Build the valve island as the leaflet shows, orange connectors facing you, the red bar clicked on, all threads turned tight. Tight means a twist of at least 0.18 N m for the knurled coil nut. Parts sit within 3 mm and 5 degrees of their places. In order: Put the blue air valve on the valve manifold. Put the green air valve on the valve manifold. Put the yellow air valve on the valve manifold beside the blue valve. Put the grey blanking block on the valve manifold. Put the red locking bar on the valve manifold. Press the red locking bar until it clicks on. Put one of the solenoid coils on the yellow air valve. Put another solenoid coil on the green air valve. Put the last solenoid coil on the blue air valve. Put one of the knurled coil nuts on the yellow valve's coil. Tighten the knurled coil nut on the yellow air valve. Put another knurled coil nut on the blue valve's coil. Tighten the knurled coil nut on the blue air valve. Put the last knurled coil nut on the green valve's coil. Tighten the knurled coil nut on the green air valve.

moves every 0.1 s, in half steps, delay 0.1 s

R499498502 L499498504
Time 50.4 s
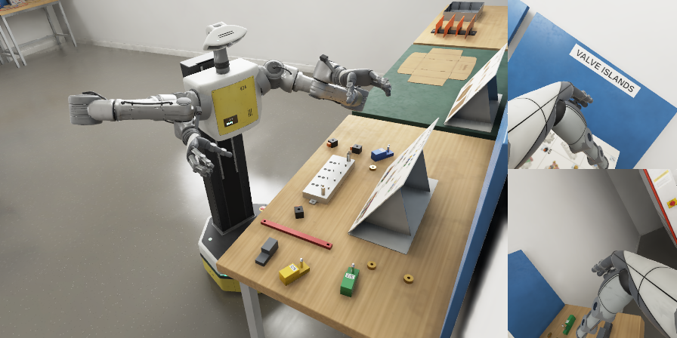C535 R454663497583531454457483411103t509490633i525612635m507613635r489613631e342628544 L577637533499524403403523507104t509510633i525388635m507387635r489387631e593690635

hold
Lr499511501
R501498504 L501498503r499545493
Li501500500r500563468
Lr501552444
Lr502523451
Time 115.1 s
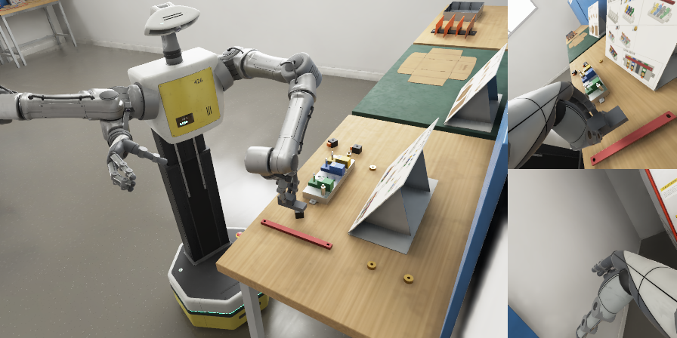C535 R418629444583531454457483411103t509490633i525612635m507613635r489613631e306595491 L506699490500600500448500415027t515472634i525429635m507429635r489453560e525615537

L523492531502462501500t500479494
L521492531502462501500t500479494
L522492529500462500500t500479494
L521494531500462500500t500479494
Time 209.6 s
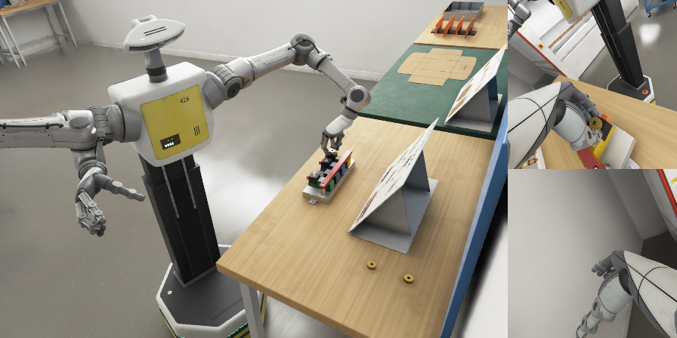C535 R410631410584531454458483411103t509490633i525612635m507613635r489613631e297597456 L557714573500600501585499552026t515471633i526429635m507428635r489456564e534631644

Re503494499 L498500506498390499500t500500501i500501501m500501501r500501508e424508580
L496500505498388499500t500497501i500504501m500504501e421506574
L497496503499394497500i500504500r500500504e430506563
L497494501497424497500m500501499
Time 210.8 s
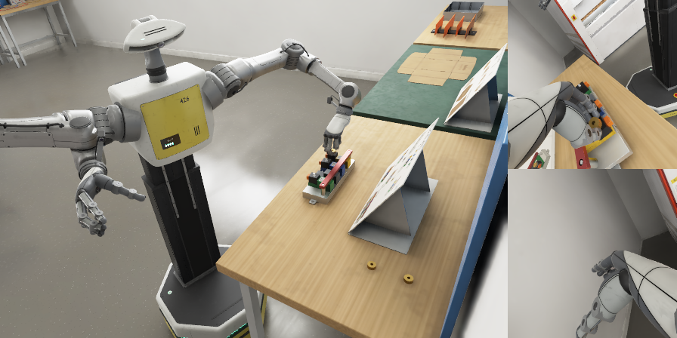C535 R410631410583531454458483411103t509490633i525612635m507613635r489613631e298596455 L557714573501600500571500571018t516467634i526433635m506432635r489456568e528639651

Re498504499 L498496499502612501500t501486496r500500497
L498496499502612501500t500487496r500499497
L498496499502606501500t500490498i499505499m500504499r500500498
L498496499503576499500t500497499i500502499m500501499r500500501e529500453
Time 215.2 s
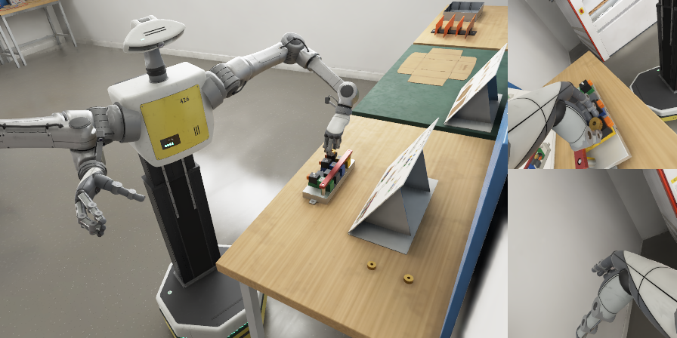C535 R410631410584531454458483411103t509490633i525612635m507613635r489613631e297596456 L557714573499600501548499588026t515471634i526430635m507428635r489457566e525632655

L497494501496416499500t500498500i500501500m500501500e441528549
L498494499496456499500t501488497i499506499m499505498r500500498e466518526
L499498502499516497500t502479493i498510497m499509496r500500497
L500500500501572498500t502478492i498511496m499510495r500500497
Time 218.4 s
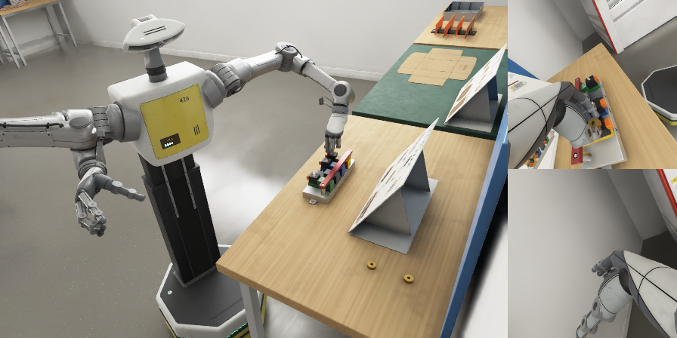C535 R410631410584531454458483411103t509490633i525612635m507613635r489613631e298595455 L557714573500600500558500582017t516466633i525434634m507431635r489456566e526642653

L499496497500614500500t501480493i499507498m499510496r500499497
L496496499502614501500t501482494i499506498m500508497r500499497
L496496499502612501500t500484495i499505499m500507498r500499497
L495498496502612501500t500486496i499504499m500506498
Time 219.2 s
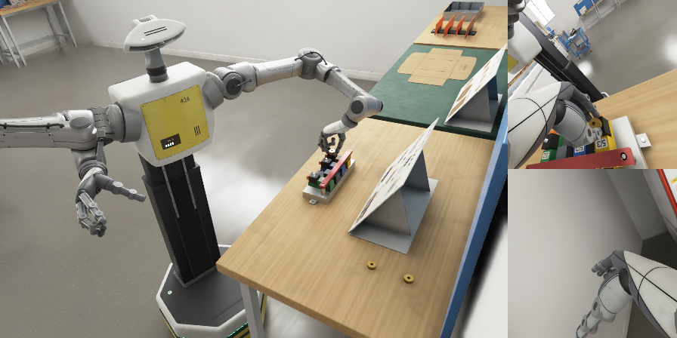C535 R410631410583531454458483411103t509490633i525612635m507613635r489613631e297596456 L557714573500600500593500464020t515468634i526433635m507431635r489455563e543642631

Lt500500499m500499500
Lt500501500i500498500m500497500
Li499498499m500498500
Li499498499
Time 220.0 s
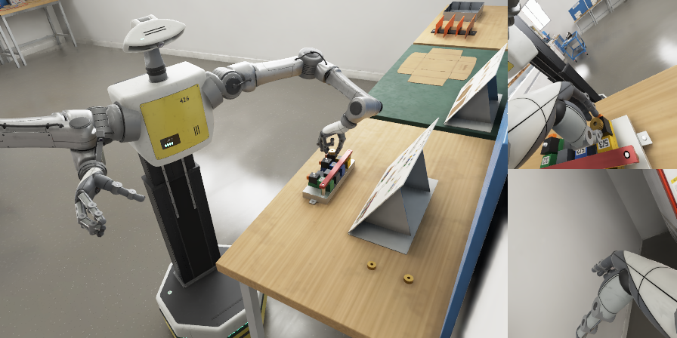C535 R410631410583531454458483411103t509490633i525612635m507613635r489613631e297596456 L556714573500600500593500462026t515471634i526430634m507428635r489455563e543642631

hold
L499496502499456502500
L499496502499412502500t500498499
L501496504500390500500t500497499
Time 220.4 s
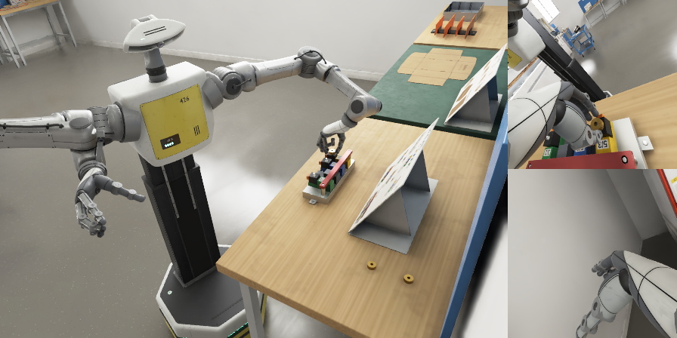C535 R410631409584531454458483411103t509490633i525612635m507613635r489613631e298596455 L557714573500600500598500481026t515471634i526430635m507428635r489455563e542642632

L501496504500388500500
Re504498499 L499496502500386500500e449472569
Re504500499 L497498501500386500500e437494580
L497500501498386499500t500500501
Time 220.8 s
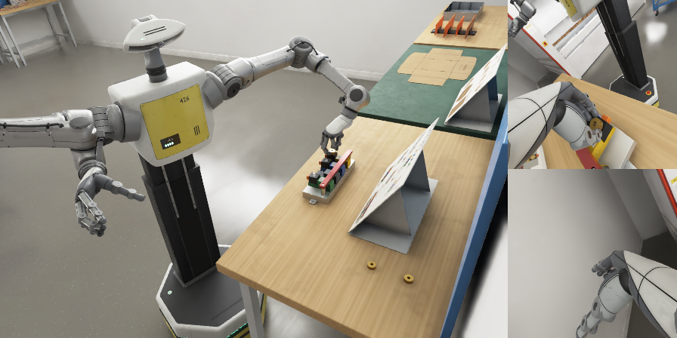C535 R410631410584531454458483411103t509490633i525612635m507613635r489613631e297596456 L557714573499600501576500565024t515469633i526430635m507428635r489455563e531634648

L499500502499386497500t499503501i500499501m500500501r500502509
L497498503499386497500i500502501m500503501e424500573
Re501502498 L497496503499392497500t500497500i499500500m500501500r500501506e425516563
L497496501496422499500t502483496i499506498m500506497r500499499e447520543
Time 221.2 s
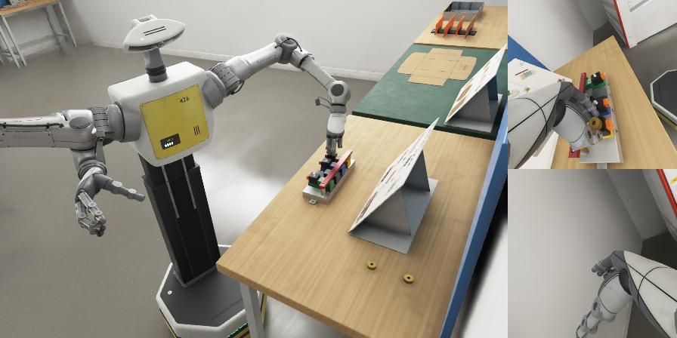C535 R410631410584531454458483411103t509490633i525612635m507613635r489613631e298596456 L557714573499600502516499599026t515472634i526430635m507429636r489457571e520633659

L498496499t503471490i498512496m500512494r500500497e471524522
L500496500498528499500t504466485i498517494m499516492r500500497e501548496
L500498500500580500500t503469486m499516493r500500497
L501498498498608499500t503471487m499516493r500500497
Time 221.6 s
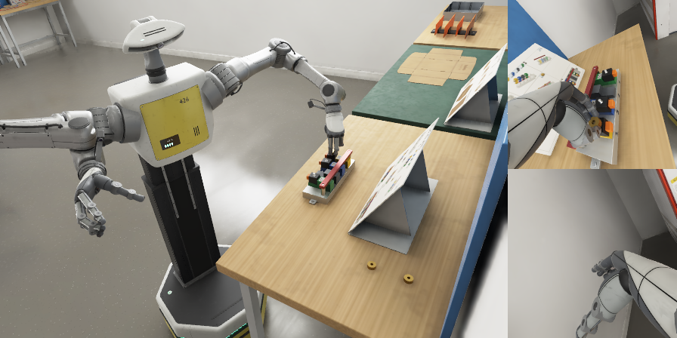C535 R410631410584531454458483411103t509490633i525612635m507613635r489613631e297597456 L557714573499600500508500600017t516464633i525431635m506431634r489457568e513639664

L501496498498614499500t502472489m500515494r500500497
L499496497500614500500t502475490i498514495m500514495r500499497
L497496497500614500500t501477492i498513496m500512496r500499497
L496496499500614500500t501480493i498510497m500509497r500499497
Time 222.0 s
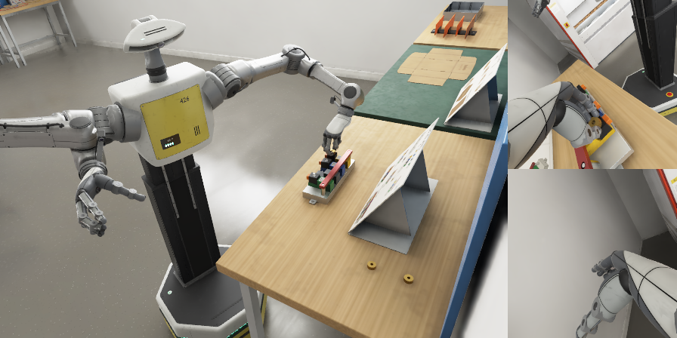C535 R410631410583531454458483411103t509490633i525612635m507613635r489613631e298596455 L557714573500600500577500564017t516464633i526432634m506431634r489456564e527644652

L498496499500614500500t501483494i499508498m500507497
L496496499502614501500t500486496i499505499m501505498r500499498
L496496499502608501500t500491497i499504499m500504498e545500431
L496496501502576501500t500497499i499502499m500502499r500500501
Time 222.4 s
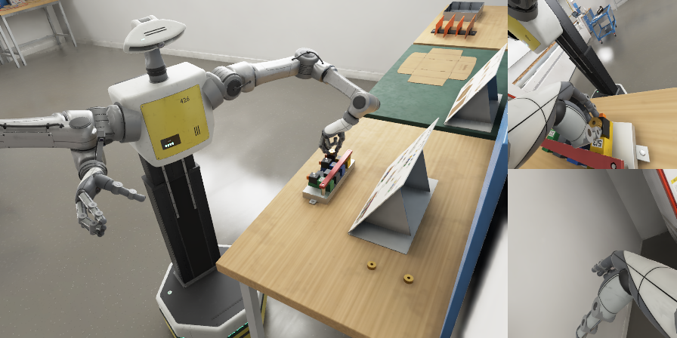C535 R410631410583531454458483411103t509490633i525612635m507613635r489613631e297596456 L557714573500600500599500488018t516466634i525432635m507431635r489455561e539644636

Lt500499500i500500499m499500500e514482477
L495496502500472500500t500501500e497468508
L497496503500420500500i500499500m500499500
Re503504499 L497498503500392500500i500499500m500498500e467462552
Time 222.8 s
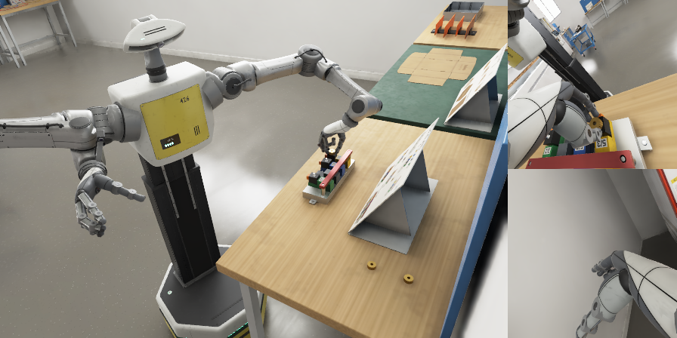C535 R410631410583531454458483411103t509490633i525612635m507613635r489613631e297596456 L557714573500600500598501481021t515468634i525431634m506431635r489455562e542640632

L499494504500388500500t500500499i500497500m500497500
L497496503500392500500m500498500e453462564
L497498501500396500500i500499501e441502573
Re503494499 L497500501498396499500t500502500r500501502e432522582
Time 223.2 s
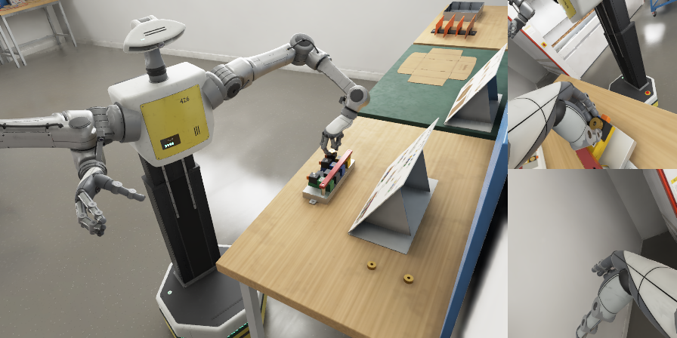C535 R410631410584531454458483411103t509490633i525612635m507613635r489613631e297597456 L557714573499600501584500555025t515469633i525428634m506428635r489455562e535631643

L499500504499390497500t499503501i500498501m501499501r500502507
Re504498499 L496500505499386497500i500501500m501503500r500501509e421510576
L497498503499388497500i500501500m501500500e421526570
L497496501498414499500t501489498i499507499m500505498r500500501e438526551
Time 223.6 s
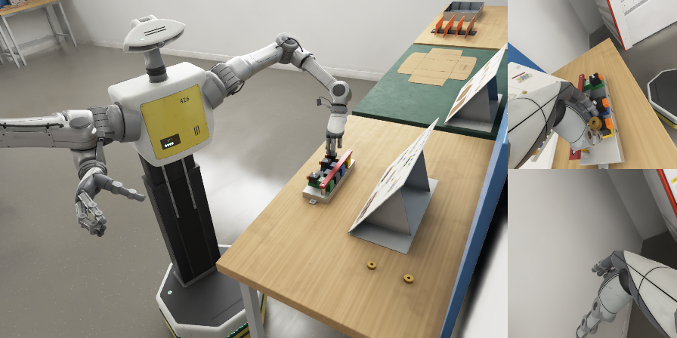C535 R410631410584531454458483411103t509490633i525612635m507613635r489613631e298596456 L557714573499600501520499598027t515472634i525428635m507429635r489457570e521633658

L498494499496450499500t502475493i499512497m499511496r500500497e466514526
L498498499498510499500t504465486i498518494m499517493
L500498500501568498500t503469487r500500497
L500498500500604500500t503470488i497517494m500516494r500500497e552548454
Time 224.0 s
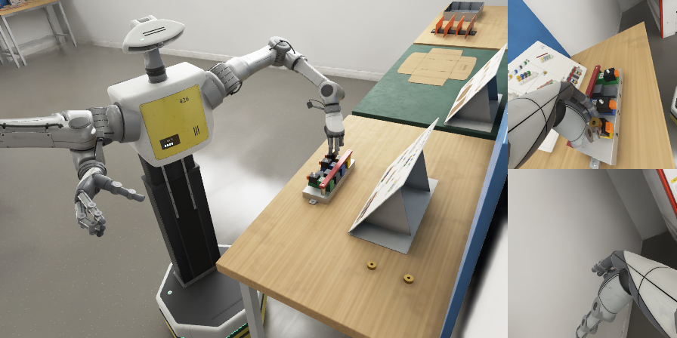C535 R410631410584531454458483411103t509490633i525612635m507613635r489613631e298596456 L556714573499600501502499600017t516465633i526432635m506431634r489457568e513638664

L500498500497614501500t502473489i497516494m500515494r500500497
L498498499497614501500t502476491i498514496m500513495r500499497
L498498499500614500500t501480493i498511497m500510496r500499497
L498498499500614500500t501485495i499508498m500508497r500499497
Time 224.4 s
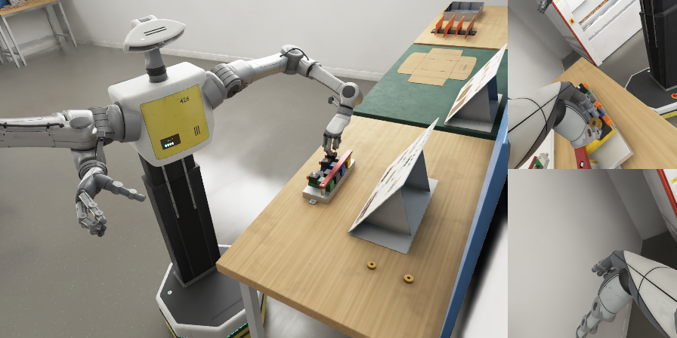C535 R410631410583531454458483411103t509490633i525612635m507613635r489613631e298596456 L557714573500600499580501561017t516466633i526433635m507432635r489456564e529644649

L498498499500614500500t500488497i499506498m500506498r500499497
L496498501502614501500t500492498i499504499m500504499
L496498499503614499500t500493498i499503499m500503499r500499499e548498428
L498496499502586501500t500496499i500501500m500501500
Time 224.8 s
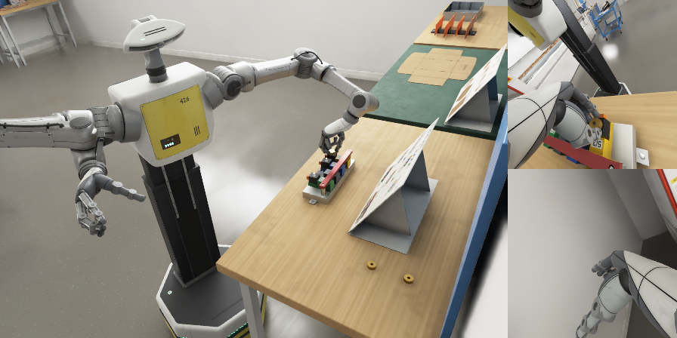C535 R410631410583531454458483411103t509490633i525612635m507613635r489613631e298596456 L557714573500600500599500484018t516467634i526433635m507432635r489455561e540644634

L497496501502548501500t500499500i501500500m500500499r500501501
L495498502500490500500t500501500m500500499r500501501
L495498502501432498500i500499500m500499500
L496496505500398500500m500499500
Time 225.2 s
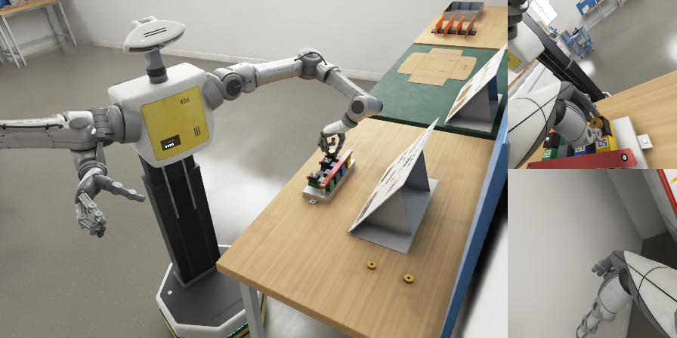C535 R410631409583531454458483411103t509490633i525612635m507613635r489613631e297597456 L557714572499600500597500476021t515469634i527432635m507431634r489455562e542643632

L499496504500388500500t500500499i499498499m500498500
L499498504500386500500t500501499i500497500m500498500
Re503498497 L497498501500384500500e444462572
L497498501498386499500
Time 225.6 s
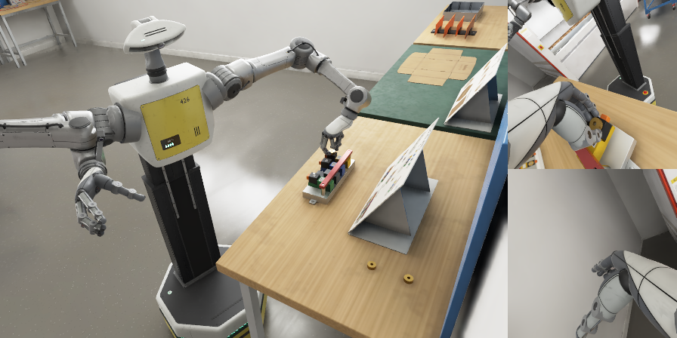C535 R410631410584531454458483411103t509490633i525612635m507613635r489613631e297597456 L557714573499600501585500553025t515470633i526429635m507429635r489455562e535635643

L497500503498386499500t499503501i499501500m500499501r500501508
L497500503499386497500t500499501i499504500m500503501r500501510e421508576
L497498503501386498500t500498501e421522570
L497496501498412499500t501496501r500500503e438522551
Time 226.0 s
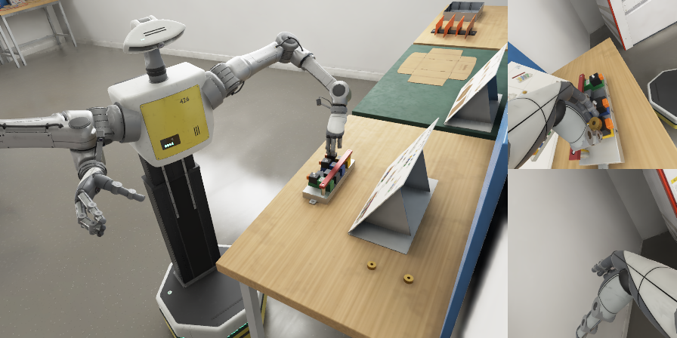C535 R410631410584531454458483411103t509490633i525612635m507613635r489613631e297597456 L557714573499600502520499598025t515471634i526431636m507430636r489456570e521632658

L497496501496450499500t500499500m500502499e467512527
L498498499499512497500t500492498i499504499m500505498r500500498
L500498500499570497500t501485495i499508497m499509496r500500497
L500498500498604499500t501486495r500500497e548550457
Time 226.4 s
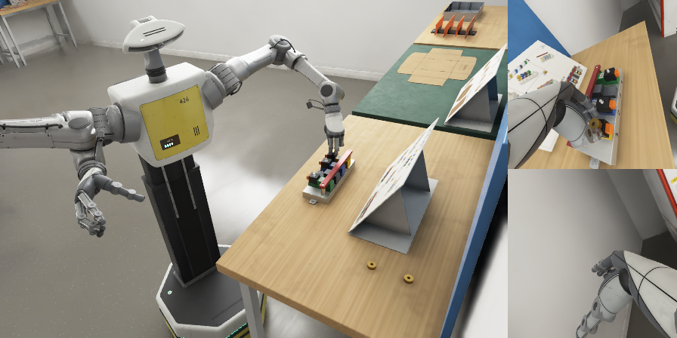C535 R410631410583531454458483411103t509490633i525612635m507613635r489613631e297597456 L556714573500600501502499600020t516468634i525433635m507431635r489456570e514636664

L500498500499612502500t501486496i499507498m500509497r500500497
L501496498499614502500t501484496m500509497r500500497
L499496497500614500500t501482494i499507498m500510496r500500497e576498420
L499496497500614500500t501483495r500499497
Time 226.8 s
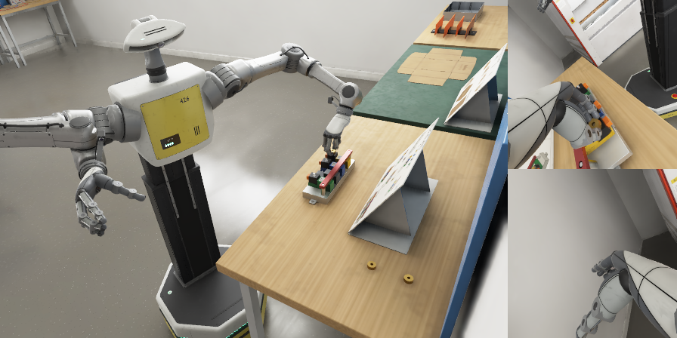C535 R410631410583531454458483411103t509490633i525612635m507613635r489613631e298596455 L557714573500600500579501561017t516467634i525435635m507432635r489456566e529643649

L498496499500616500500t501486496i499505498m500508497r500499497
L498496499500616500500t500488497i499504499m500507498r500499497
L497496497503614499500t500490497i499503499m500506498
L497496497503586499500t500495499i500502500m500503499r500500499e533500446
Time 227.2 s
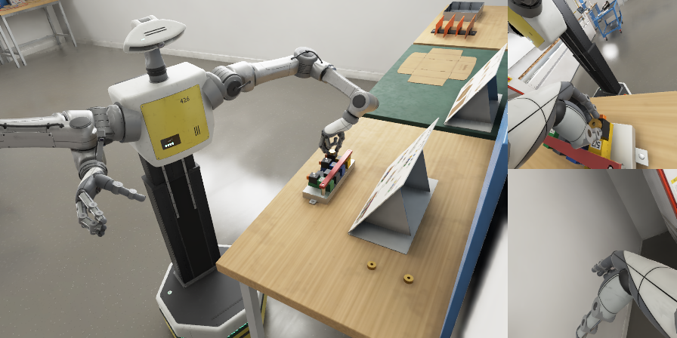C535 R410631410583531454458483411103t509490633i525612635m507613635r489613631e298596455 L557714573499600499600501494018t516468634i525435635m507432635r489455562e538643638

L494496498502550501500t500499500i500501500m500500499r500500502
L494496498500522500500t500501500i500500499e510494484
L496498499500508500500i500499500m500499500
Lt500500499
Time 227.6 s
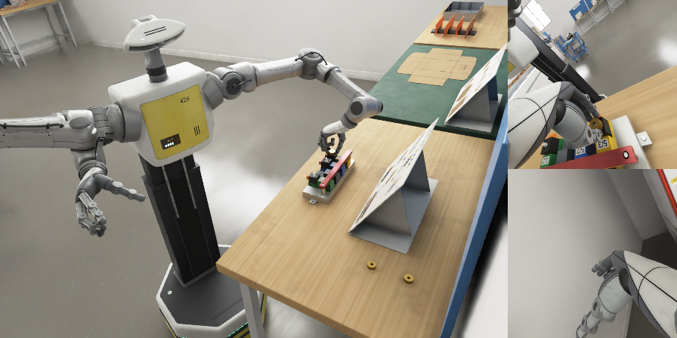C535 R410631410583531454458483411103t509490633i525612635m507613635r489613631e297596456 L557714573499600500592501461022t515470634i526433635m507431635r489455564e543643630

Lt500501499i500499500m500498500
Lt500501500i499498500m500497500
Lt500501500i499498499
L497498501500488500500
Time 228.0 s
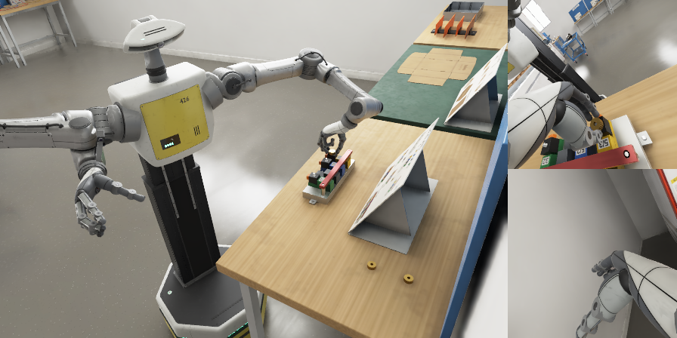C535 R410631410583531454458483411103t509490633i525612635m507613635r489613631e297596456 L557714572499600500592501461025t515471634i525431635m507429635r489455564e543643630

L497496503501454498500t500499500
L497496503499422497500i500497501r500501503
L499496504498408499500t500500501r500501505
L499498504498404499500r500501505
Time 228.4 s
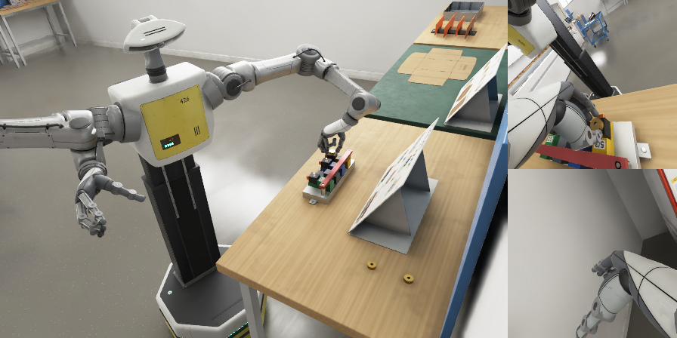C535 R410631410584531454458483411103t509490633i525612635m507613635r489613631e297596456 L557714573500600500600500498026t515471634i525429635m507428635r489456566e541640634

L499498504500404500500
Re503498499 L497498503498404499500m499499500r500500502e455464556
L497498501498404499500i501499500
L497498503498404499500r500500501
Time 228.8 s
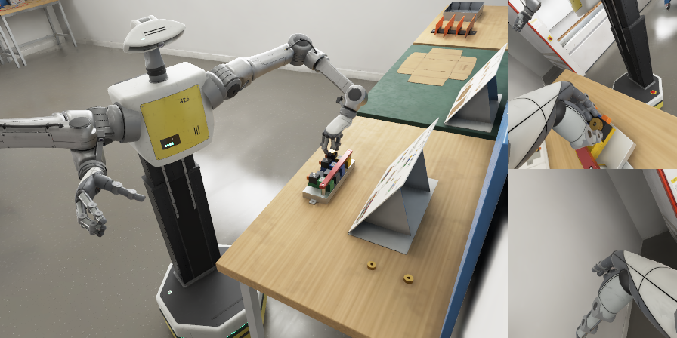C535 R410631410584531454458483411103t509490633i525612635m507613635r489613631e297596456 L557714573500600501579499562028t515471635i525428635m507427635r489456570e533631645

L497498503498404499500i500499500
L497500503498404499500t501496500i500502500m500503500r500500501e433516566
L496500501498406499500t500498500i500501500m500501500e430536563
L496498501498414499500t501488497i499506499m500505498r500500499e440532551
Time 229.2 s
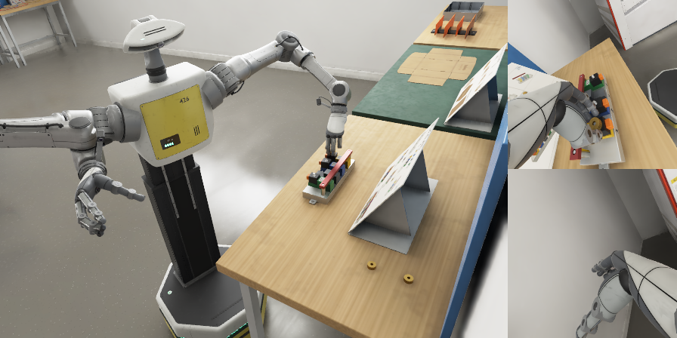C535 R410631410584531454458483411103t509490633i525612635m507613635r489613631e297596456 L557714573499600501522499598025t515469635i526428635m506428635r489456571e521631658

L497496501496440499500t500498500i500502500m500502500r500501500e462514531
L498496499499480497500t500497499m500501500e480524514
L498498499501534498500t501486496i499506498m500508497r500500498e499564497
L499498502500574500500t503474490i498512496m500513494r500500497
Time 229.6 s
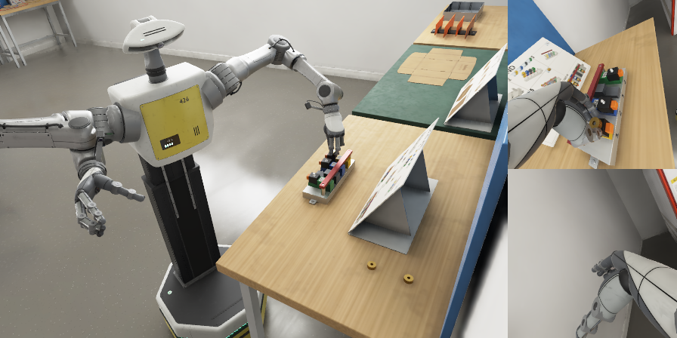C535 R410631410584531454458483411103t509490633i525612635m507613635r489613631e298596456 L556714573500600500491500600021t516467634i526430635m506429635r489457571e512636665

L500498500499594502500t502475490r500500497
L498498499500598500500t502477491i498511496m500512495r500500497
L498496499500598500500t502478492r500500497e570490437
L496496499500596500500t501479493i499511497r500500497
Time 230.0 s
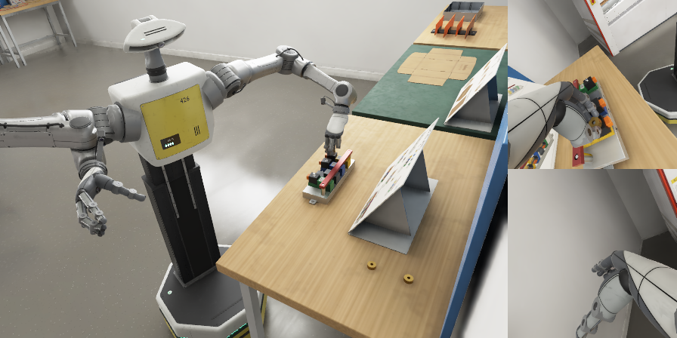C535 R410631410583531454458483411103t509490633i525612635m507613635r489613631e298596455 L557714573500600500553500585017t516464633i525432634m507431634r489457567e520646658

L496496499500596500500t501479492i499510497m499511496r500499497
L496496499500596500500t501480493i499508498m500510497r500499497
L496496501502598501500t501481494i499506498m500508497r500499497e554508430
L496496501502598501500t501483494m500507497
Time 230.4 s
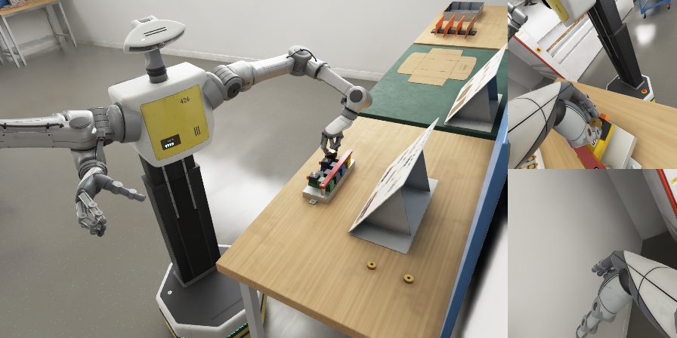C535 R410631410583531454458483411103t509490633i525612635m507613635r489613631e297597456 L557714573500600499594500533017t516465634i526433635m507431635r489456563e533643645

L496498499502596501500t500485495i499505498m500507497r500499498
L496496501502586501500t500490497i499503499m500504498r500499499e536490445
L496496501502560501500t500498500i500501500m500501500r500500501
L495496502500522500500t500501500i500500501m500499500e512476483
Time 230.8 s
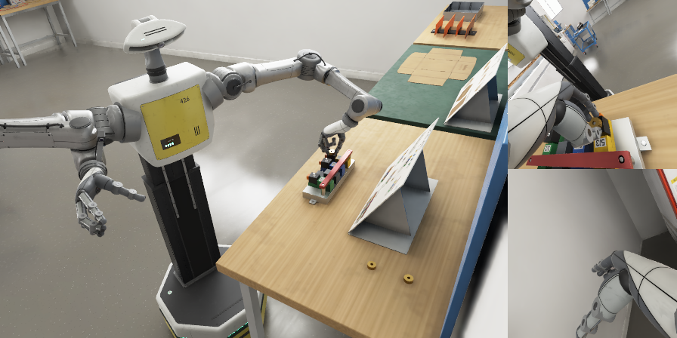C535 R410631410583531454458483411103t509490633i525612635m507613635r489613631e297596456 L557714573500600500596500470018t516466634i526432634m507431635r489455561e541644633

L495496502500468500500i500499500e497468509
L497494503500424500500m500499500
L497496503500402500500t500500499i500499499m500499500e470468549
L497498503498400499500t500500499i500498500m500498500
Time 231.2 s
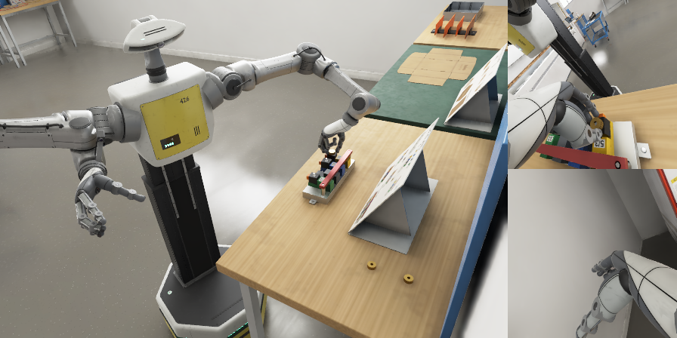C535 R410631410584531454458483411103t509490633i525612635m507613635r489613631e297596456 L557714573500600501600500508022t515469634i526431635m507430635r489455562e539636637

Re503498499 L497498503498400499500t500501500e459458558
L499496502498400499500i500499500
L497498501497400501500i500501500e442484569
L497498503498402499500t500501500i500500501m500499500r500501503
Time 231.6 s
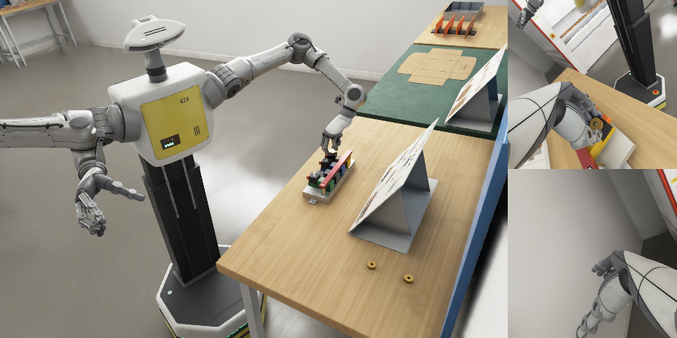C535 R410631410584531454458483411103t509490633i525612635m507613635r489613631e297596456 L557714573500600501576499565025t515470634i526429635m507428635r489455562e533630645

L497498503498402499500r500501505e430516575
L497498503498400499500t500501500i500499500e426538574
L497500503498400499500i500499500r500500504e422548568
L497498501499410497500r500500505e436540550
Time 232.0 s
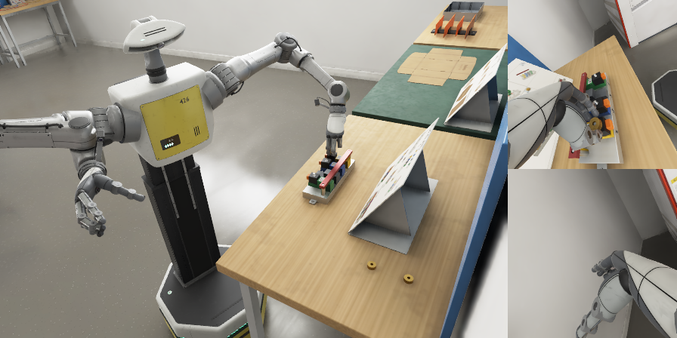C535 R410631410584531454458483411103t509490633i525612635m507613635r489613631e297597456 L556714573499600501516499599026t515471634i526429635m507427635r489456567e519633659

L498498499499438497500m500501500
L500498500499468497500r500500502e483506511
L498498499498488499500
hold
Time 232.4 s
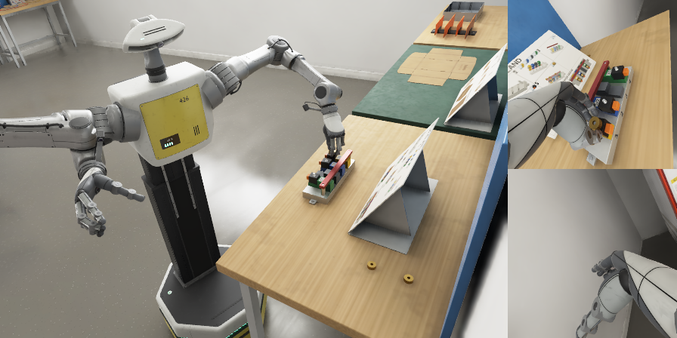C535 R410631410584531454458483411103t509490633i525612635m507613635r489613631e298596455 L557714573500600501477499597027t515471634i526428635m507428635r489456571e511636666

hold
Lt500499501i500503500m500501501
Lt501495501i500505500m500504501
Lt501496500i500505500
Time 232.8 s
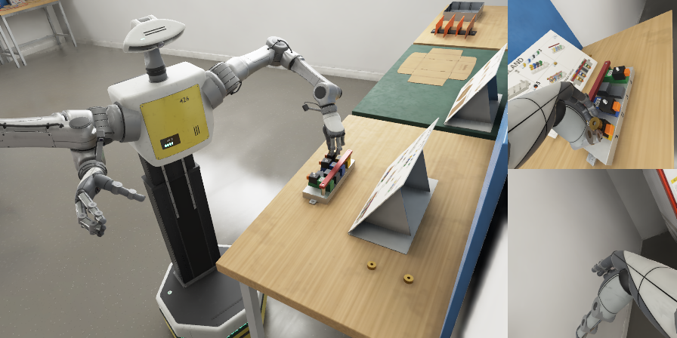C535 R410631410583531454458483411103t509490633i525612635m507613635r489613631e298596455 L556714573500600500477500597025t515471634i526430636m507429635r489456571e510638666

L499498502t501494500i500506500m500506500
Lt500496499i499502499m500502499
Lt502481494i498508497m500508496r500500498
Lt504468487i497515494m499514493r500500497
Lt504463483i497519493m499518491r500500497
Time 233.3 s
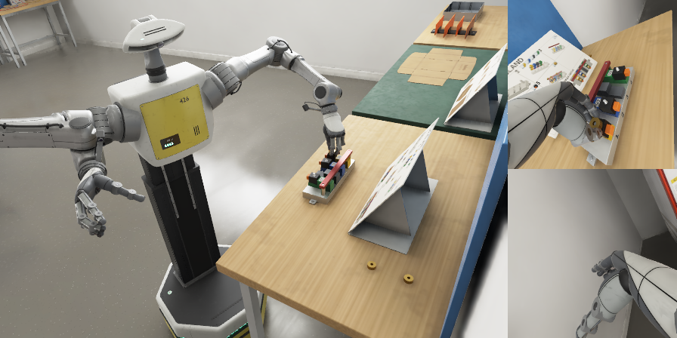C535 R410631410583531454458483411103t509490633i525612635m507613635r489613631e298596455 L557714573500600500477500597019t516467635i526432635m507432636r489456571e510638666

Lt504464484r500500497
Lt504465484i497520493m500518492r500500497
Lt504465484r500500497
Lt504465484r500499497
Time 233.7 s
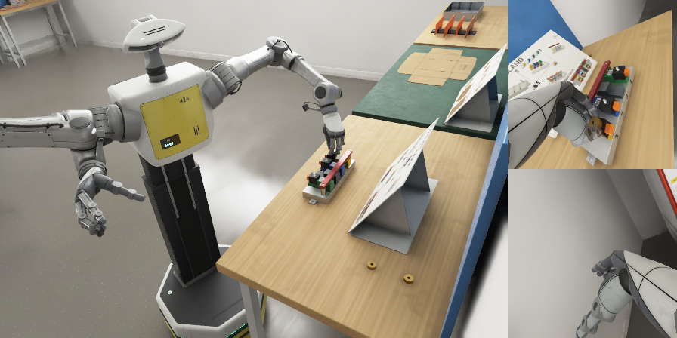C535 R410631410583531454458483411103t509490633i525612635m507613635r489613631e298596455 L557714573500600500477500597016t516465634i526433635m507432635r489456567e510638666

Lt504465484i496519493r500499497
Lt504466485i496518493r500499497
Lt503467485m498517492r500499497
L497498501500510500500t503468486i497517493
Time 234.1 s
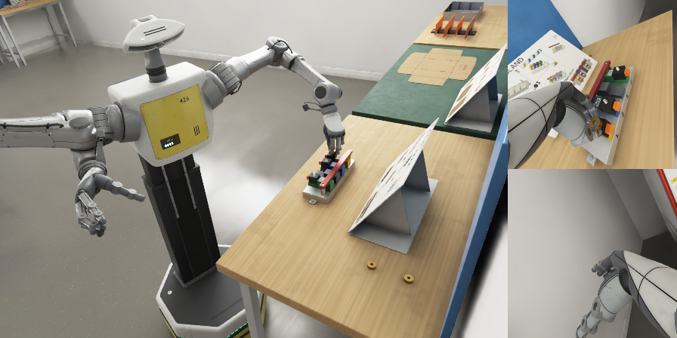C535 R410631410583531454458483411103t509490633i525612635m507613635r489613631e298596455 L557714573500600500477500597016t516465634i526433636m508432635r489455563e510638666

L497498501500540500500t503468486r500499498
L500498500501570498500t503468486r500499499
L501498498500584500500t503467485i496517493
L501498498500586500500t503466485i496517493m500517492
